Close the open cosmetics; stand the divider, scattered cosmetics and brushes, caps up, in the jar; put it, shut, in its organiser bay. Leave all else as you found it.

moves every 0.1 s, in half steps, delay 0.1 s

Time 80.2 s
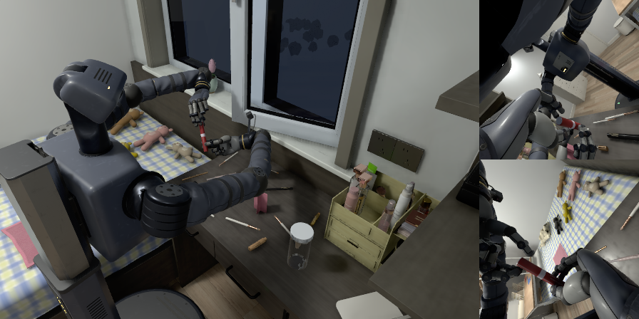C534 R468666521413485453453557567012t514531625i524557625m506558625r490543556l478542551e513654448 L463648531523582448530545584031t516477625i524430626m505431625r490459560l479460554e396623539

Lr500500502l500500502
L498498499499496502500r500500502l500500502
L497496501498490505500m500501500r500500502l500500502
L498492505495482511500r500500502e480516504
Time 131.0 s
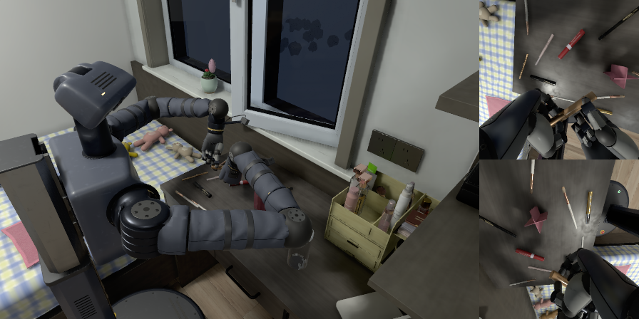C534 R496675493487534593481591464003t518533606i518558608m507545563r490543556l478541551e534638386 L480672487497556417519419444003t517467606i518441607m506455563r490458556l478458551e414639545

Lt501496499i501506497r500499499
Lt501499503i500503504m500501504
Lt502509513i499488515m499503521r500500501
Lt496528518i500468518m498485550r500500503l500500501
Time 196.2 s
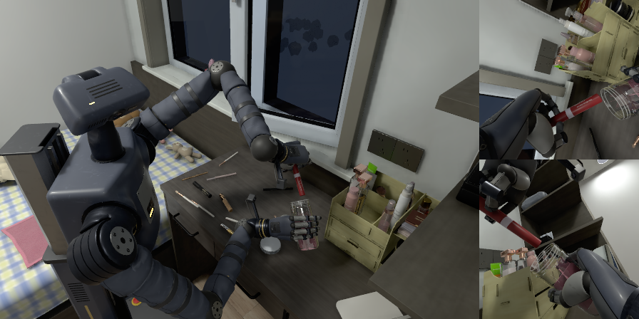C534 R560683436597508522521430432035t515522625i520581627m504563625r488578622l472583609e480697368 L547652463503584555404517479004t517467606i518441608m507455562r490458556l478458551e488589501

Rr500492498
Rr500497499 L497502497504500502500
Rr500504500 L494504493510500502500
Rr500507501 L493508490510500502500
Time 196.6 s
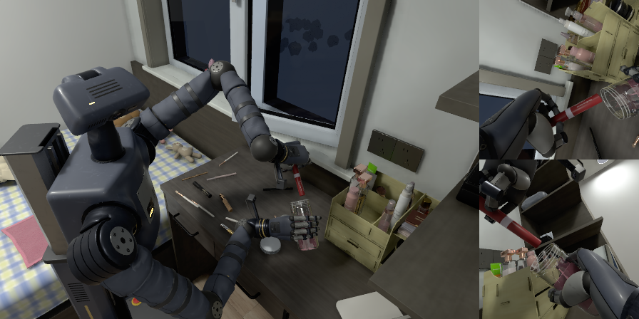C534 R560683436597508522521430432035t515522625i520581627m504563625r488573621l472583609e480697368 L546652463502583556404517479004t517467606i518441608m507455562r490458556l478458551e488589500

Rr500503501 L498510490
Rr500494499 L500512489
L502512490
Rr500499500 L505514485
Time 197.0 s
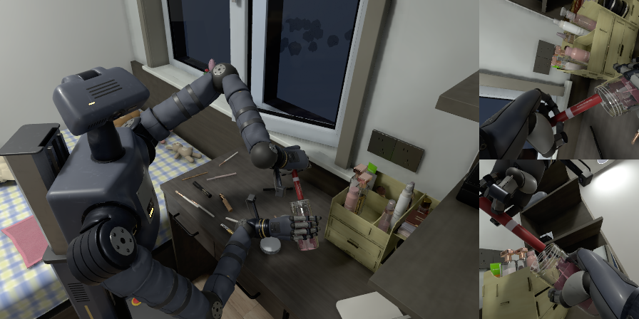C534 R560683436597508522521430432035t515522625i520581627m504563625r488577621l472583609e480697368 L546654461501580559404517480004t517467606i518441608m507455562r490458556l478458551e490590497

Rr500507501 L509520476
Rr500505501 L510526469
L510530467
Rr500492499 L510532469e517516464
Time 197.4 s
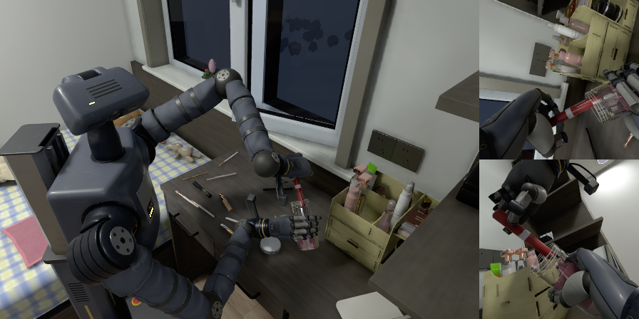C534 R560683436597508522521430432035t515522625i520581627m504563625r488579622l472583609e480697368 L547659456501580559404517479004t517467606i518441608m507455562r490458556l478458551e493593492

L509532471
Rr500500499 L507532470
Rr500507501 L508530473
L506520481
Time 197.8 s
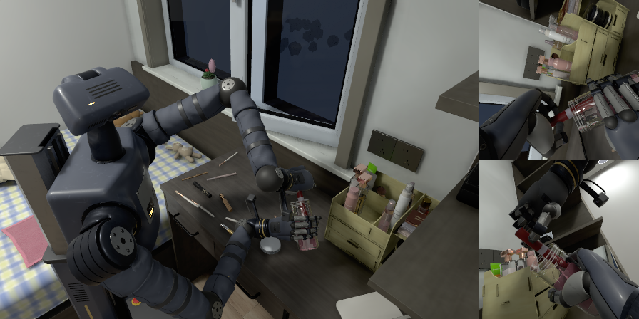C534 R560683436597508522521430432035t515522625i520581627m504563625r488574621l472583609e480697368 L549666450501580559404517479004t517467606i518441608m507455562r490458556l478458551e497597484

Rr500500501 L501508492
Rr500492499
hold
Rr500503500
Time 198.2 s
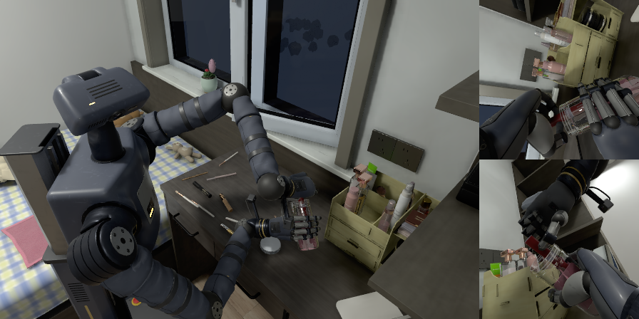C534 R560683436597508522521430432035t515522625i520581627m504563625r488576622l472583609e480697368 L550669447501580559404517479004t517467606i518441608m507455562r490458556l478458551e498599482

Rr500508500
Rr500505500
Rr500496499
Rr500493499
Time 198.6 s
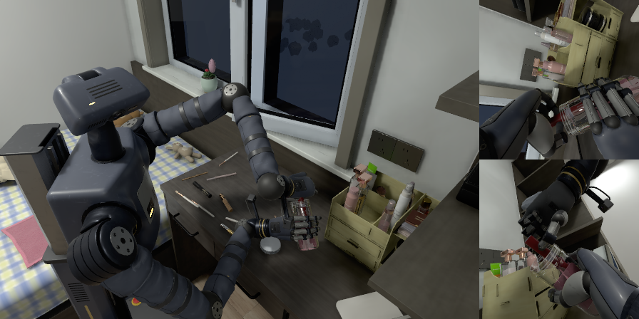C534 R560683436597508522521430432035t515522625i520581627m504563625r488580621l472583609e480697368 L550669447502581559404517479004t517467606i518441608m507455562r490458556l478458551e498599482

hold
Rr500504501
Rr500507501 Lt500496498i501506497
Rt498531493r500504501 Lt499500500i500501500
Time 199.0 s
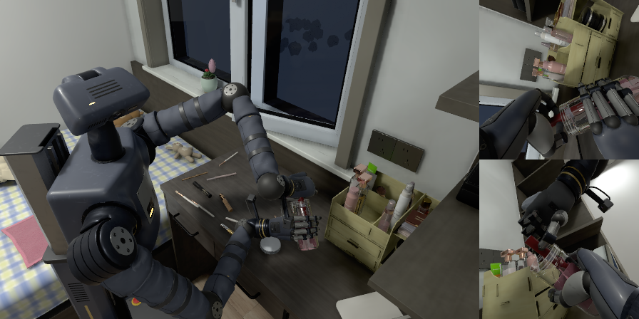C534 R560683436597508522521430432035t515522625i520581627m504563625r487576621l472583609e480697368 L550669447502581559404517479004t517467606i518441608m507455562r490458556l478458551e498599482

Rr500495499 Lt500502500i500499500
Lt500503500i500498499
Rr500497500 Lt500504501i500497499
Rt499532492r500504501 Lt500506500i499493499m500501503r500501502l500501502
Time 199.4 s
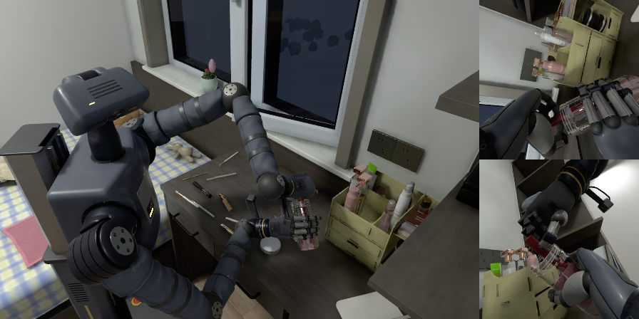C534 R560683436597508522521430432036t515521625i520581627m504563625r488574621l472583609e480697368 L550669447502581559404517479008t517470606i518438608m507455562r490458556l478458551e498599482

Lt500504500m500501506r501503503l500501504
Lt500501499i499497500r500501506l500501503
Rr500499500 Lm500500506r500500504l501502503
Rr500496499 Lm500500506r500500503l501501503
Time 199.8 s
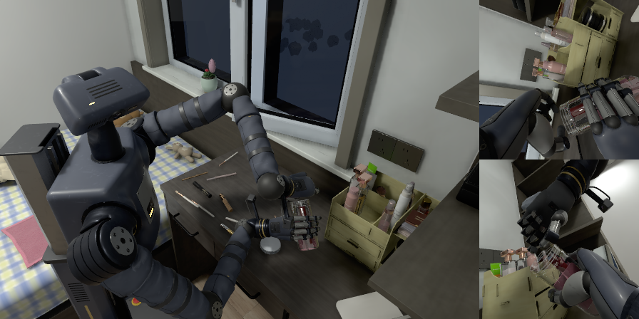C534 R560683436597508522521430432036t515522625i520581627m504563625r487578622l472583609e480697368 L550669447502581559404517479015t517474606i517432608m507456568r490460561l478460555e498599482

L498494505r500500502l501501504
Rt499531493r500502500 L495482515m500500503r500500502l500500503
L491468529r500500502l500500502
L486456540r500500502
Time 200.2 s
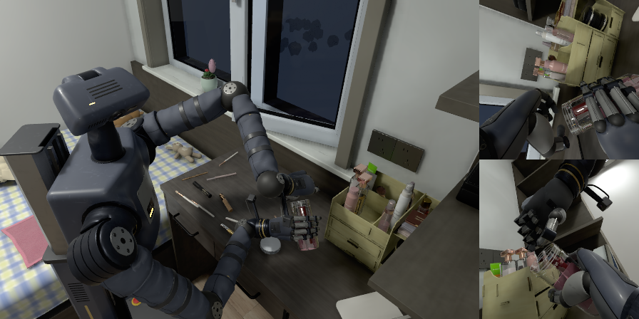C534 R560683436597508522521430432036t515522625i520581627m504563625r487576621l472583609e480697368 L550666449502580559404517480014t517474606i517432608m507456574r490460564l478461559e497597486

Rr500498500 L485452542r500500502e475464541
Rr500495499 L488458536
Rr500497500 L491472524
Rr500503500 L498488510
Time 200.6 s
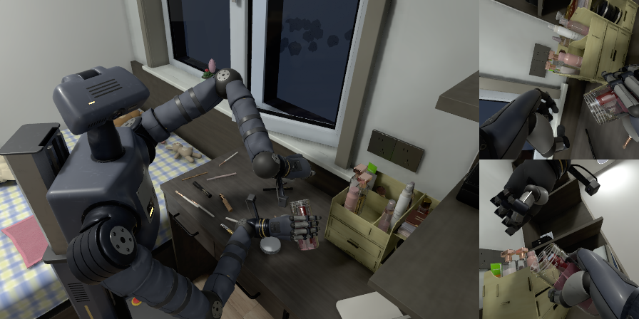C534 R560683436597508522521430432036t515521625i520581627m504563625r487575621l472583609e480696368 L547657457502581559404517480014t517473606i517432608m507456574r490460566l478461560e492591492

hold
hold
Rr500497500
Rr500494499 B500500503
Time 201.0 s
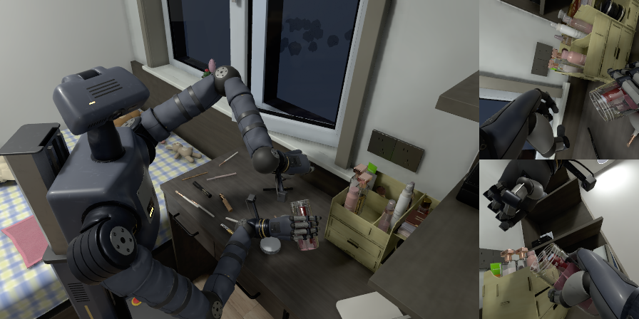C534 R560683436597508522521430432036t515521625i520581627m504563625r487578621l472583609e480696368 L547656458502581559404517480014t517473606i517432608m507456574r490460566l478461560e492590494

Rr500497500 B500500511
Rr500504501 B500500523
Rt499532492r500506501 L498500504 B500500535
R498500504 B501500546
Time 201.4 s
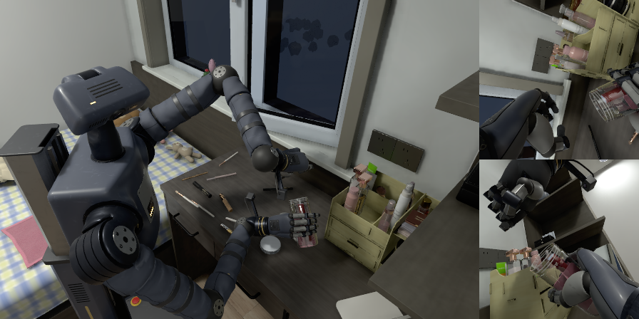C534 R559683441597508525523430432036t515521625i520581627m504563625r487575621l472583609e482696370 L545656463500580559404517476014t517473606i517432608m507456574r490460566l478461560e489590496

Rr500497499 B501500555
Rr500492499 L499500502 B501500563
R499498502 B501500569
Rt499531493r500504501 L497498501 B501500573
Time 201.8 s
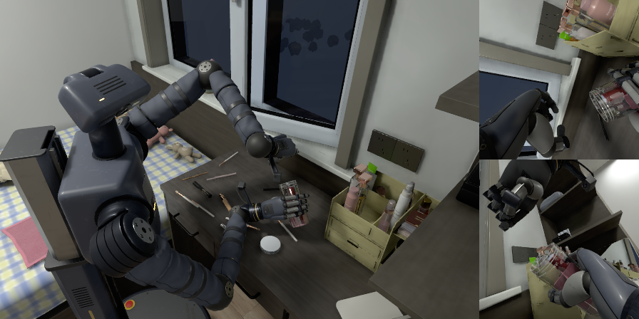C534 R553683465591508540534430437036t515522625i520581627m504563625r487575621l472583609e488696383 L536656485490580558409517461014t517473606i517432608m507456574r490460566l478461560e475590508

Rm500489496r500508501 B500500575
Rm500490497r500505500 B500500576
Rr500497499 L498500499 B501500574
Rm500490496r501492499 B501500571
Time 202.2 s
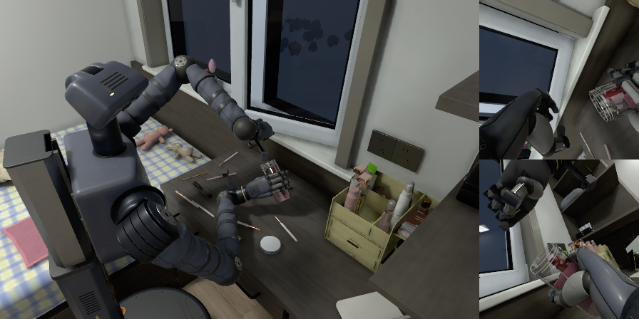C534 R538683497580508560548430446036t515521625i520581627m504564626r487580622l472583609e493696402 L516656511477581555421517441014t517473606i517432608m507456574r490460566l478461560e451590520

B501500565
Rr500503501 B501500558
Rt499532492r499507501 B501500549
R501500498r499505500 L501498498 B500500540
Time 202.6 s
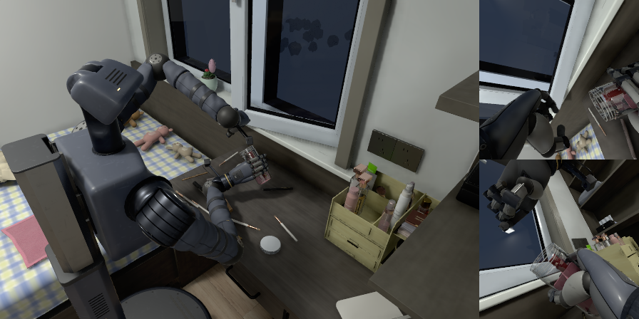C534 R518683521566508575557430457036t515521625i520581627m504563625r488574621l472583609e494696419 L494656531466581549434517427014t517473606i517432608m507456574r490460566l478461560e429590527

Rr500500499 B500500529
R502500496r501492499 L503498497 B500500517
R503500497
R503500497t499531493r500501501
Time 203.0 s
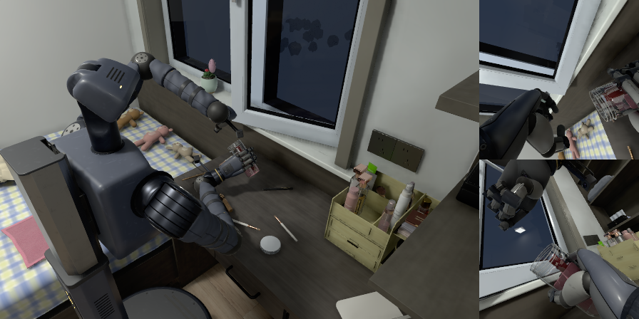C534 R508683530558508581561430463035t515522625i520581627m504563625r488574621l472583609e494696426 L483656538462581545442517421014t517473606i517432608m507456574r490460566l478461560e418590528

Rr499508501
Rr499505500
hold
Rr501492499
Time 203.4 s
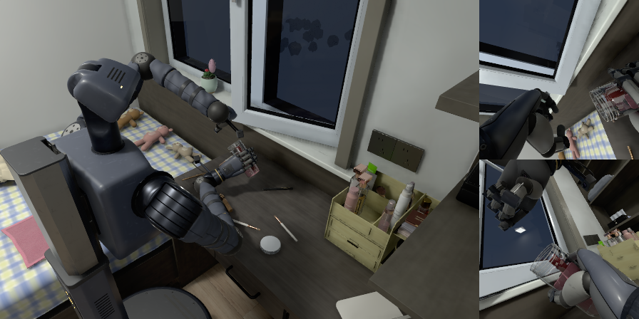C534 R508683530559508581561430463036t515521625i520581627m504563625r487579622l472583609e494696426 L483656538462581545441517421014t517473606i517432608m507456574r490460566l478461560e419590528

L501500498
Rr500499500
Rt499532492r499507501
hold
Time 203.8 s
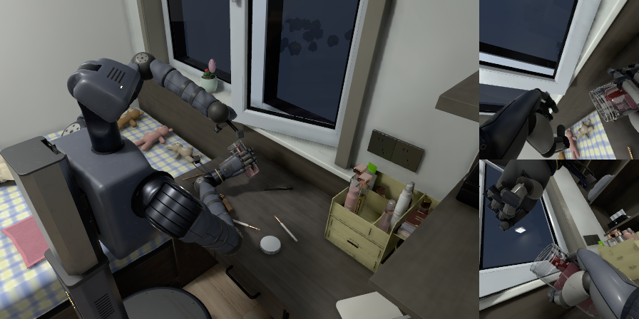C534 R508683530559508581561430463036t515521625i520581627m504563625r488573621l472583609e494696426 L484656538462581545441517421014t517473606i517432608m507456574r490460566l478461560e419591528

Rr500503500
Rr501493499
hold
Rt499531493r500498500
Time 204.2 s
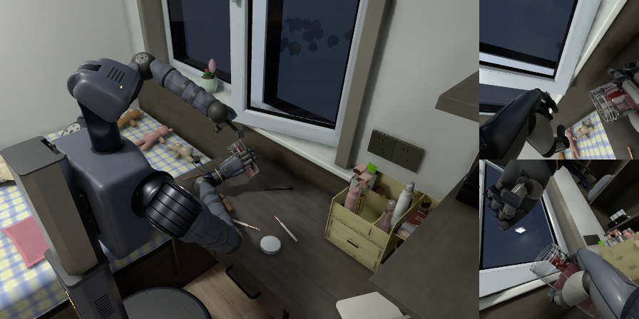C534 R508683530559508581561430463036t515522625i520581627m504563625r488577621l472583609e494696426 L484656538462581545441517421014t517473606i517432608m507456574r490460566l478461560e419591528

Rr499505501
R500500496 L500502496498502499500t500501501i500499500
R503498479499496502500 L499514482494506495500
R507498459497492503500r500499499l501493501 L497532463486512487500t500501500
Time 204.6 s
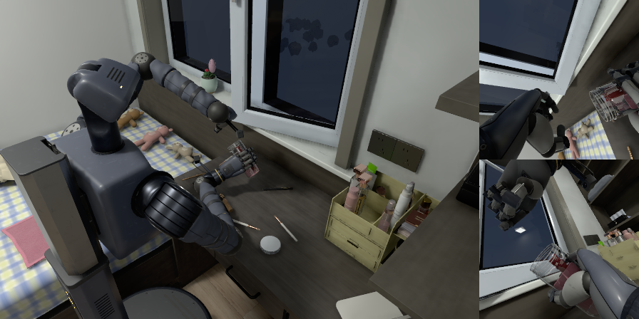C534 R508683530559508581561430463036t515521625i520581627m504563625r487578622l472583609e494697426 L484656537462581545441517421014t517474606i517432608m507456574r490460566l478461560e419591528

R513496433495486502500r501496499 L495550443478522481500
R517496415494478504500e563506395 L496566428469530477500
R521496402491472505500r500501500e576492376 L495580419462532476500
R521496395489470506500e577474364 L496586417460534477500
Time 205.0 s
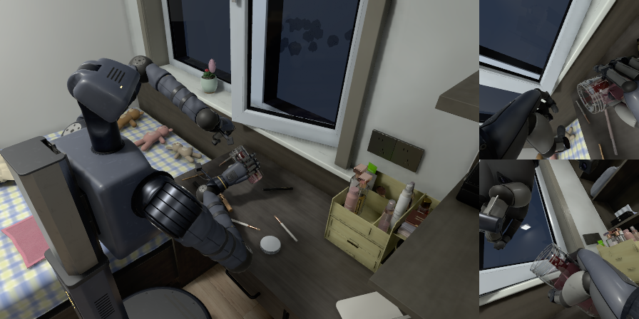C534 R511683516549513586567431472036t515521625i520581627m504563625r488575621l472583609e503699409 L484667526480591536431513429016t517475606i517431608m507456574r490460566l478461560e414596533

R520494393489470506500e574456360 L497590420458534481500
R519494395489470504500e569436362 L498594422457532483500
R518494403489472504500r500498500e560424373 L498594431460530486500
R517496413490478502500 L497590444467524490500
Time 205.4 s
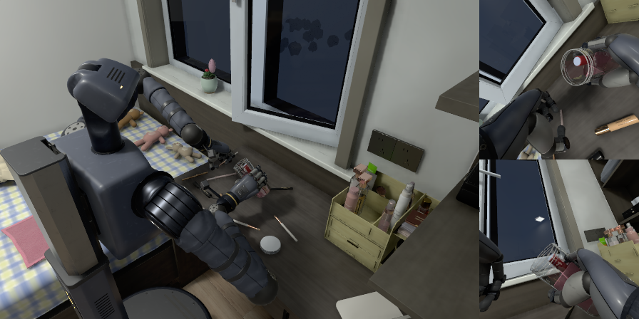C534 R515682490525524594574432498036t515521625i520581627m504563625r487577621l472583609e523685372 L484690504501600504415503448016t517475606i517431608m507456574r490460566l478461560e406616542

R515496434493484501500 L499574464481516494500
R509498456497490501500r500503500 L499552482490508498500e501536503
R505498478 L501526494
R501500494 L500508500
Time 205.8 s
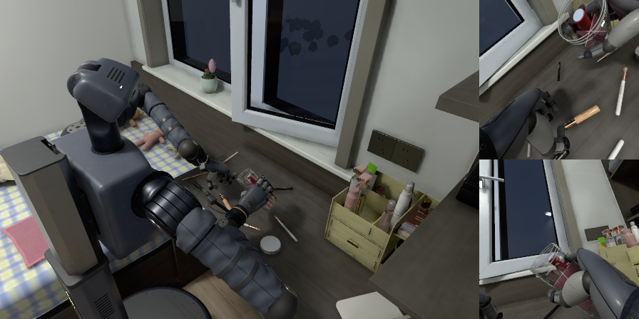C534 R517682478515528595574434508036t515521625i520581627m504563625r487576621l472583609e527675360 L484703497505599491410500456016t517475606i517431608m507456574r490460566l478461560e405625543

R500500500r500495500
Rr500493499
Rr500497500
Rr500505501
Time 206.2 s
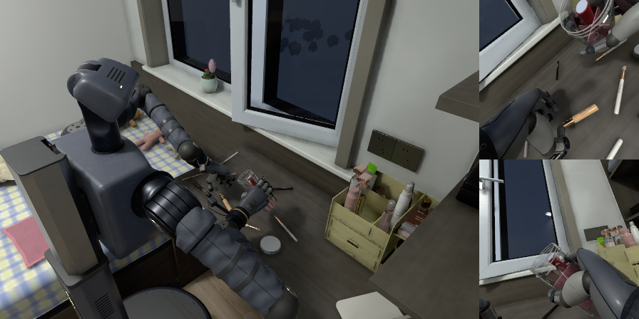C534 R517682477514528595574434508036t515521625i520581627m504563625r487574621l472583609e527675359 L484704497505599491410500456016t517475606i517431608m507456574r490460566l478461560e405625543

Rt499532492r500507501
Rr500504500
Rr500496499
Rr500492499
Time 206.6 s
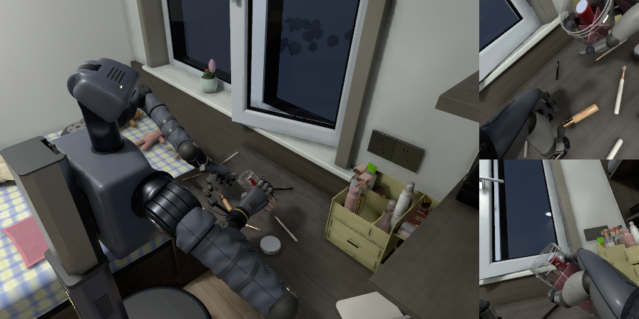C534 R517682477514528595574434508036t515522625i520581627m504563625r487579622l472583609e527675359 L484704497505599491410500456016t517475606i517431608m507456574r490460566l478461560e405625543

L500504500
Rr500504501 L501524503
Rm501489496r500508501 L502544505
Rm501490497r500505500 L502550505
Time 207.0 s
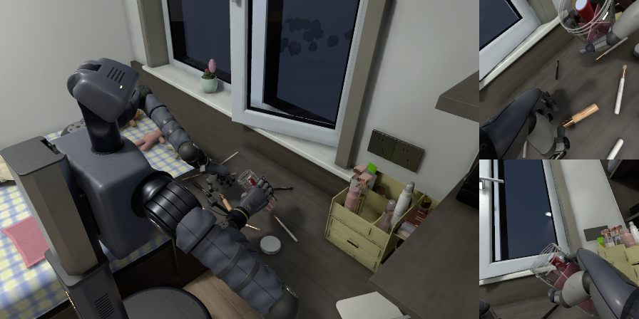C534 R517682477514528595574433508035t515522625i520581627m504563625r487576622l472583609e527675359 L484708497504599491410500456016t517475606i517431608m507456574r490460566l478461560e406629543

Rr500498499 L502546505500502500500
Rm500490496r500492499 L501536503
L500526500e503514499
Rr500503501 Le503506499
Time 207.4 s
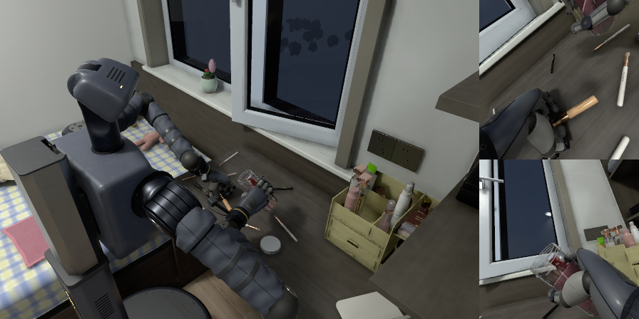C534 R517682477514528595574434508036t515522625i520581627m504564626r487575621l472583609e527675359 L484716498504599491410500457016t517475606i517431608m507456574r490460566l478461560e406634543

Rm500489496r500508501 L500504500
Rm501490497r500505500 L500500500
Rr500498499 Lt500495500i500505500
Rm501490496r501492499
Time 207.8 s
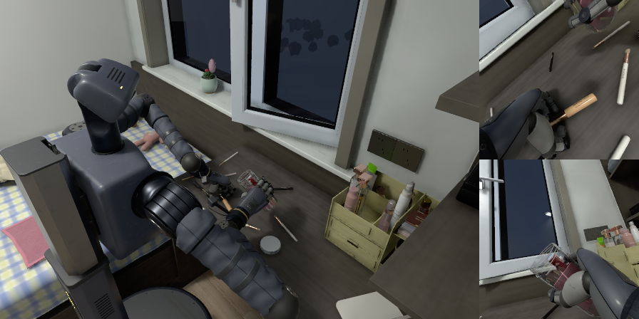C534 R517682477514528595574434508036t515522625i520581627m504564626r487579622l472583609e527675359 L484718498504599491410500457016t517475606i517431608m507456574r490460566l478461560e406635543

Li500505500
Rr500503501 Li500505500
Rm500489496r499507501 Lt500499500i501505500
Rm500490497r499505500 Lt500498500i501505500
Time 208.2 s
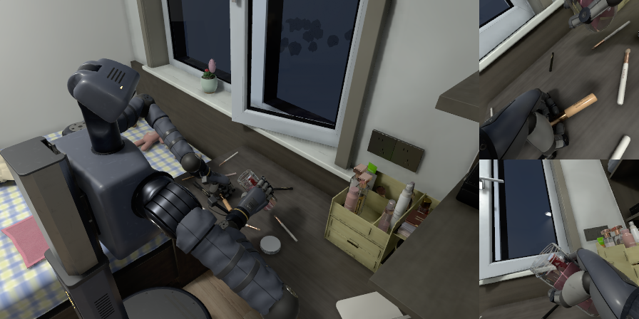C534 R517682477514528595574433508035t515522625i520581627m505564625r488574621l472583609e527675359 L484718498504599491410500457008t517470606i518437608m507456574r490460566l478461560e406635543

Rt499531493r500498500 Lt500497500i501505500
Rm500490496r501492499 Lt500500499i500501499
Lt501498498i501503497m500500499r500500498l501500499
Rr500503500 Lt501495497i501506496m500500497r500500497l501500497
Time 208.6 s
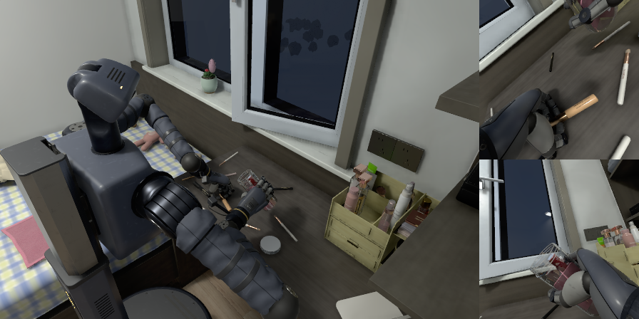C534 R517682477514528595574433508036t515521625i520581627m504564626r488574621l472583609e527675359 L484718498504599491410500457006t517469606i518441608m507456574r490460566l478461560e406635543

Rt499532492m500489496r499508501 Lt501494498r500500497
Rm500490496r499505501 Lt500494498i501507497m500500497r500500497l501500497
Rr500498500 Lm500500497r500500497
Rr501492499 Lm500500497r500500497l501500498
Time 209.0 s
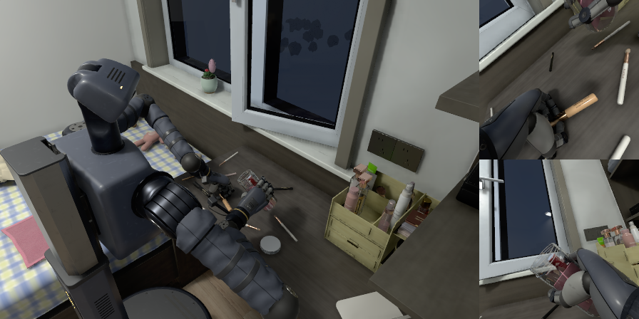C534 R517682477514528595574433508036t515522625i520581627m504563625r487579622l472583609e527675359 L484718498504599491410500457003t518467606i519441608m507456571r490460563l479461556e406635543

Rt499531493r500496499 Lm500500497r500500497l500500498
R499500502r500503500 L500498500
R497500512500502500500 L500488500i501508496m500500497r500499497l500500498
R495502526500506500500 L500476500
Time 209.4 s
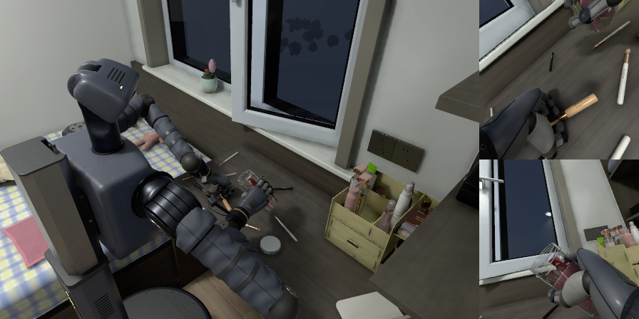C534 R517682477514528595574433508036t515522625i520581627m504563625r488575621l472583609e527675359 L484718498504599491410500457003t518467606i519441608m507456567r490460559l479461554e406635543

R492504538498512499500r500498500 L500466500m500500497l500499498e499472502
R488504550498516499500r500495499 L499454502501500498500e497466501
R485504561500520500500r500497500 L498434505505498498500m500499498r499499499l500499499e489452504
R484506565500522500500r500503500 L494414513512496497500e491440500
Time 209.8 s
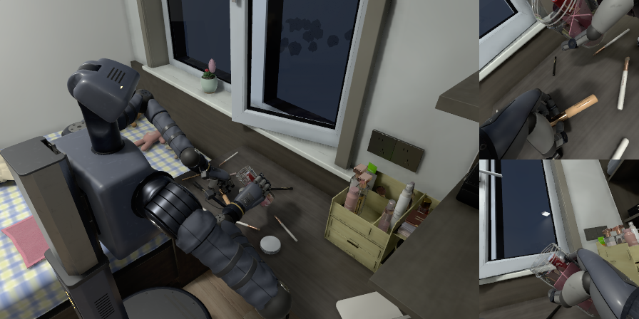C534 R515683485522528593575433503036t515521625i520581627m504563625r488575621l472583609e523684369 L484711498505599491410501457003t518467606i518441608m507456564r491459557l479460552e406630543

R485506561500520500500 L490398517525492494500e495430498
R488504551500516500500 L488390521534488493500r500498499l500499500e505424489
R492502538500512500500r500497500 L489384524541486497500e515416481
R493502525500508500500r500493499 L489386524545484498500e523414473
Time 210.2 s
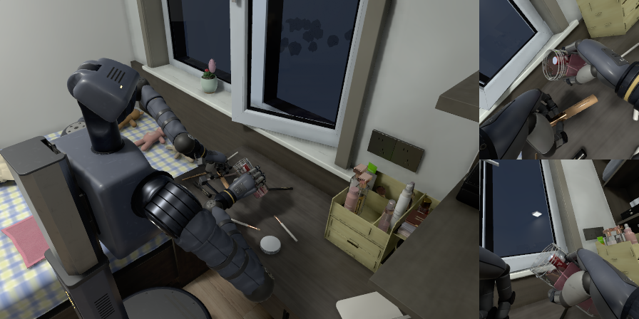C534 R513684499536528589574433491036t515521625i520581627m504563625r488578621l472583609e515694387 L483689503509599508413512453004t518467606i518441608m507455563r490458556l478459551e404615543

R496500514r500497500 L491388524548482502500e533412460
Rr500504501 L496392524549480509500e543410449
Rr500507501 L504398520550478516500e555418437
Rt498532492r500504500 L514414513546478519500e561434433
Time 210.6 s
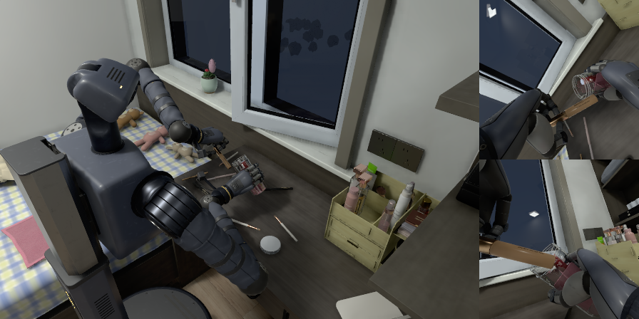C534 R512684502539528588574433489036t515521625i520581627m504563625r488575621l472583609e512696392 L480664510505590543419528449004t518467606i518441608m507455563r490457556l478459551e411596535

Rr500497499 L524456500533482515500
Rr500492499 L527494493518490508500
L518508495509496504500
Rr500504501 L505504498
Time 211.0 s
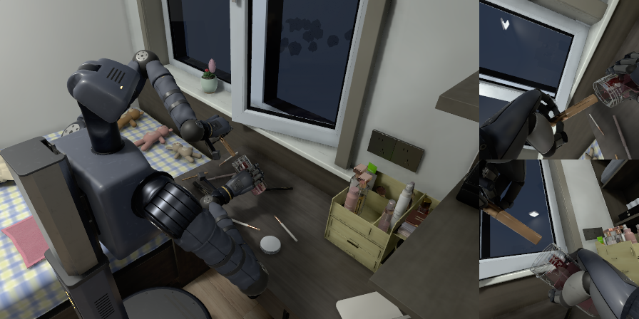C534 R512684502539528588574433489036t514522625i520581627m504563625r488574621l472583609e512696392 L485653511489576564422533447004t518467606i518441608m507455563r490457556l478459551e425588522

Rm501489496r500508501 L498500499500500500500
Rt499531493m501490497r500505500 L498498499
Rr500497499
Rr500492499
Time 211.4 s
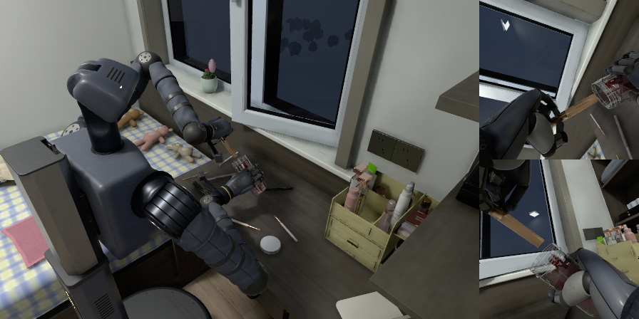C534 R512684502539528588574433489036t514522625i520581627m504564626r488579622l472583609e512696392 L485653511488576564422533447004t518467606i518441608m507455563r490457556l478459551e425588522

hold
Rm500489496r500504501
Rt499532492r500507501
Rr500504500
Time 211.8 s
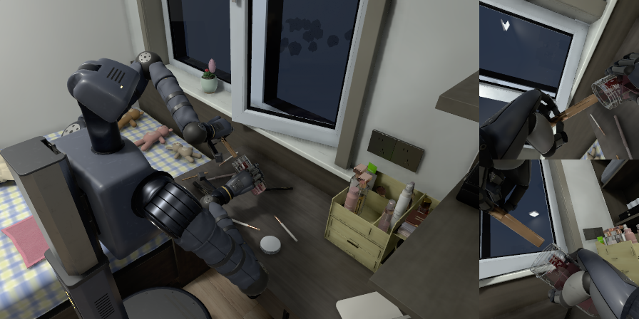C534 R512684502539528588574433489036t514521625i520581627m504564626r487574621l472583609e512696392 L485653511488576564422533447004t518467606i518441608m507455563r490457556l478459551e425588522

Rr500498499 L501500498
Rr500492499 L503504497502500505500
Rt499531493r500495499 L507508494505500509500
Rr500503501 L508510493
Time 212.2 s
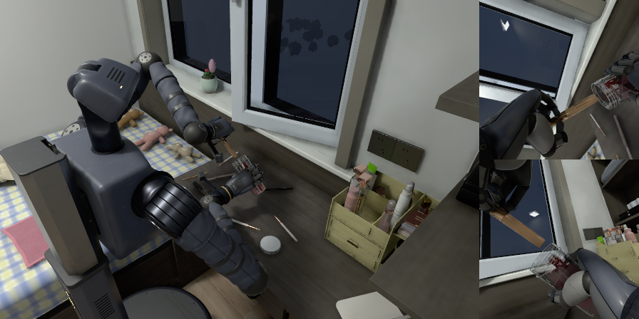C534 R512684502539528588574433489036t515522625i520581627m504564626r487575621l472583609e512696392 L485653511487575565422532447004t518467606i518441608m507455563r490457556l478459551e425588522

Rr500507501 L507510494502500501500
Rr500504501 L509510495
Rr500498500l500494501 L510512493
Rr500492499 L514520489
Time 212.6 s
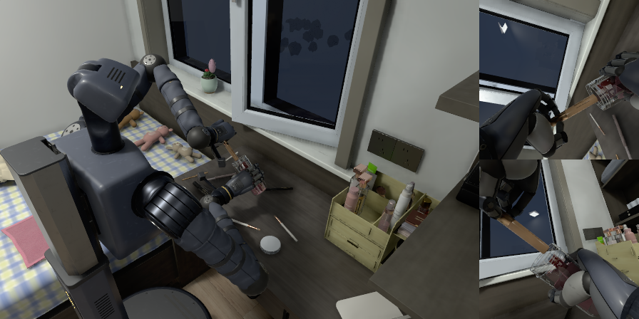C534 R512684502539528588574433489036t514521625i520581627m504564626r487579622l472583609e512696392 L487656510485573566421531448004t518467606i518441608m507455563r490457556l478459551e429589520

Rr500497499 L518526484
Rr500503500 L524528482
Rt500532492r500507501l501493501 L524528482
Rr500504500 L524528482e529530489
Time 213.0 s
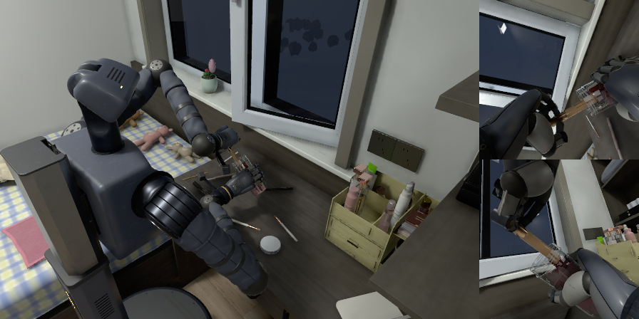C534 R512684502539528588574433489036t514521625i520581627m504564626r487575621l472583609e512696392 L491661507485573566421531447004t518467606i518441608m507455563r490457556l478459551e435593517

Rr500497499 L524530485e528546497
Rr500492499 L522528486e523552502
L518522489e519550502
Rt499531493r500504501 L510512493e511530500
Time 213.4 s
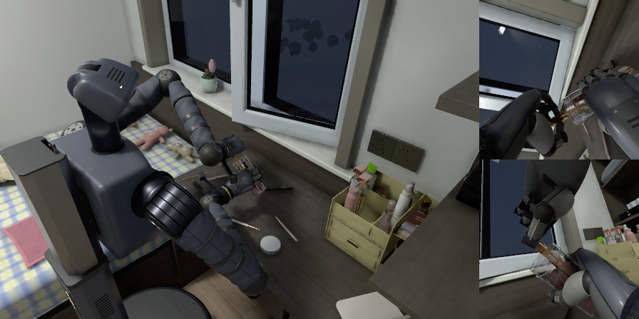C534 R512684502539528588574433489036t515522625i520581627m504564626r487575621l472583609e512696392 L496667503485574566421531447004t518467606i518441608m507455563r490457556l478459551e441602516

Rr500508501
Rr500505500
Rr500497499
Rr501492499
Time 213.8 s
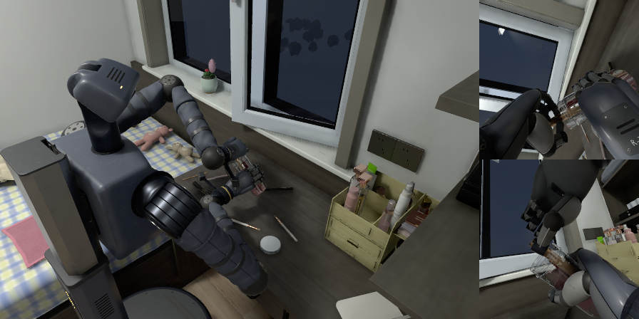C534 R512684502539528588574433489036t515521625i520581627m504564626r487580622l472583609e512696392 L497669502485573566421531448004t518467606i518441608m507455563r490457556l478459551e442606516

hold
Rr500504501
Rr499507501
Rr499504500
